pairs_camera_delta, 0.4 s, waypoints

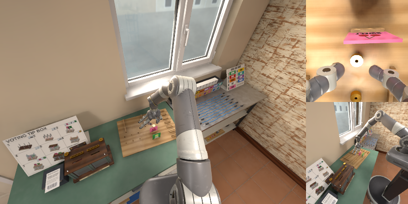R 7 186 1087, 0 72 70, -97 18 -18, 39, tips 0 -32 176, 30 124 157, 0 30 178, -30 125 157. Base. Camera 965, 0 -72 -70

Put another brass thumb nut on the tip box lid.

position x=-1 y=+28 z=+26 grip=-1 thumb thumb_x=+0 thumb_y=+0 thumb_z=+0 index index_x=+0 index_y=+0 index_z=+1 middle middle_x=+0 middle_y=+1 middle_z=+0 ring ring_x=+0 ring_y=+0 ring_z=+0 | base forward=+0 left=+0 turn_left=+0.0
